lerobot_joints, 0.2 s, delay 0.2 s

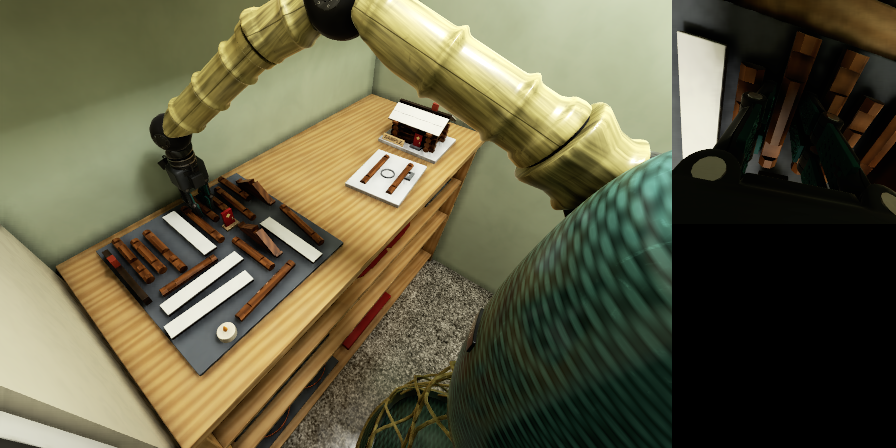R joints 115 3 18 68 -22 -51 30, 926 -111 31, 0 0 -100, -18 -98 0, 26. Torso joints 654. Base. Camera 285 261 639, 33 -61 -73, -87 -50 3
{"j1.pos": 115.3, "j2.pos": 2.5, "j3.pos": 17.7, "j4.pos": 68.5, "j5.pos": -22.5, "j6.pos": -50.5, "j7.pos": 30.5, "grip.pos": 24, "t1.pos": 654.3, "forward.pos": 0.0, "left.pos": 0.0, "turn_left.pos": 0.0}

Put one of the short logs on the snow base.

{"j1.pos": 115.3, "j2.pos": 2.6, "j3.pos": 17.8, "j4.pos": 68.4, "j5.pos": -22.4, "j6.pos": -50.5, "j7.pos": 30.4, "grip.pos": 18, "t1.pos": 654.3, "forward.pos": 0.0, "left.pos": 0.0, "turn_left.pos": 0.0}
